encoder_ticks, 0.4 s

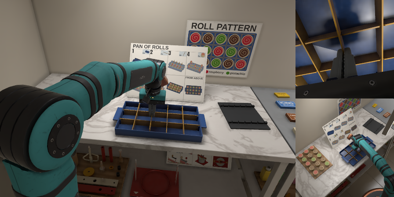R joints 19 -1 107 1 71 -16, 621 -188 48, 5 0 -100, 5 100 0, 2. Base. Camera -149 -205 599, 85 4 -52, 6 -100 2
2263,2041,3265,2059,2855,1864,2,0,0,2048

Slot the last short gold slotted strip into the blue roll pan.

2259,2050,3268,2053,2862,1869,17,0,0,2048
